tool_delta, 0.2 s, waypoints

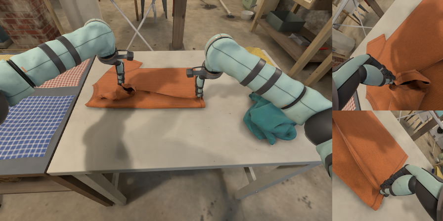R 128 403 405, 2 97 -25, -5 25 97, 0, tips 14 35 106, 19 46 107, 4 33 101. L -167 394 461, 1 97 -25, 5 -25 -97, 0, tips 11 -38 104, 18 -39 105, 3 -42 106. Base. Head -3 35. Camera 440, 1 78 63, 100 -1 0

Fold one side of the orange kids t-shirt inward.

R500501501t505542474i496469482m500495496 L500498502500500500500t508463475i496524485m502515490 B500500500
